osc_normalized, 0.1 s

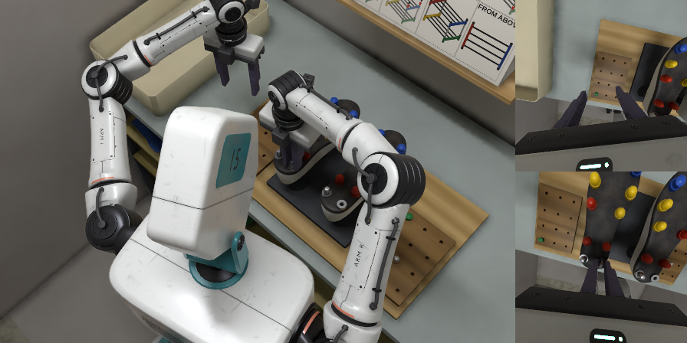R 417 61 185, 0 0 -100, -10 -100 0, 15. L 528 269 222, 0 0 -100, 10 -99 0, 70. Base. Camera -191 -328 1344, 40 33 -85, 52 -85 -8

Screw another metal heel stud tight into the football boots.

[0.001, 0.002, 0.003, 0.000, 0.000, -0.329, 1.00, 0.000, 0.000, 0.000, 0.000, 0.000, 0.000, -0.09, 0.000, 0.000, 0.000]
